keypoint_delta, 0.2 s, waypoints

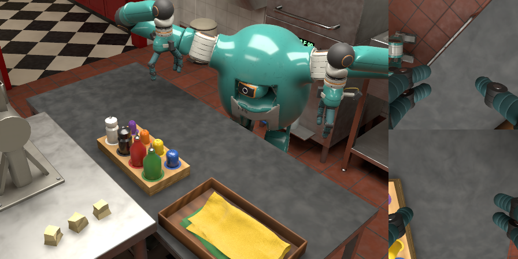R -102 700 1365, 0 100 -1, 75 0 66, 90, tips 0 -54 145, 12 53 146, -12 53 146. L 401 718 1042, -1 100 -1, -16 -1 -99, 49, tips 0 34 145, 12 -33 146, -12 -33 146. Base. Camera 902, 0 57 82, 100 0 0

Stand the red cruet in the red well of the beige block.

R499501535497500497503500503t500500500i500502500m500501500 L500500500499500496500501505t500499500i500501500m500500500 B500500500
